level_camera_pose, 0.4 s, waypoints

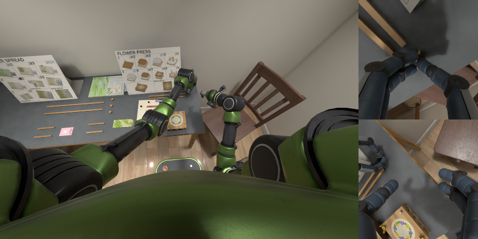R 179 639 421, -4 90 44, 78 30 -55, 60, tips 0 -39 145, 12 38 146, -12 37 147. L 81 755 576, 0 100 0, 64 0 77, 0, tips 0 6 145, 12 -9 146, -12 -8 146. Base. Camera 781, 0 91 41, 100 0 0
R545660355496590544578530445060t500500500i500500500m500500500 L520689394500600500564500577000t500500500i500500500m500500500 B500500500

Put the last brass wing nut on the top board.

R545660355496590544578530445059 L518679387504599515574487566000t500495498i500503499m500506497
